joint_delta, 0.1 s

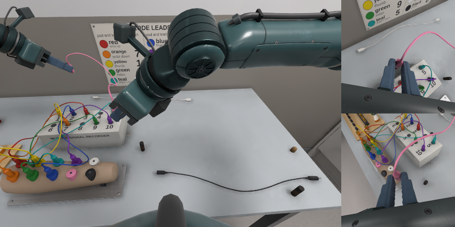R joints 106 22 -86 120 83 -54 37, 354 108 269, 23 65 -72, 94 -34 -1, 13. L joints 115 64 -109 82 120 -57 -29, 589 343 259, 51 -44 -74, -65 -76 1, 13. Torso joints 329. Base. Head 0 42. Camera 112 1 483, 74 0 -67, 0 -100 0

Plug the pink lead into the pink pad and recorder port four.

R498504500500501502496487 L498495500496500500501488 B476509541
